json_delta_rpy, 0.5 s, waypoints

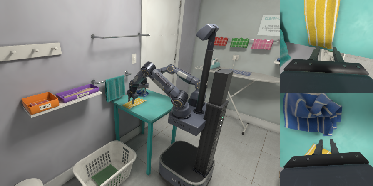R 653 -35 55, 0 -1 -100, -77 -64 0, 24. L 573 248 71, 24 0 -97, -97 0 -24, 44. Base. Camera -467 1231 796, 62 -67 -40, -73 -68 1

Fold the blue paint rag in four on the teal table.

{"right": {"position": {"x": 1.1, "y": -0.1, "z": -2.6}, "rotation": {"roll": 0.6, "pitch": 0.4, "yaw": -5.9}, "grip": 0.19}, "left": {"position": {"x": 0.1, "y": 0.0, "z": -0.1}}, "base": {"forward": 0.0, "left": 0.1, "turn_left": 0.0}}
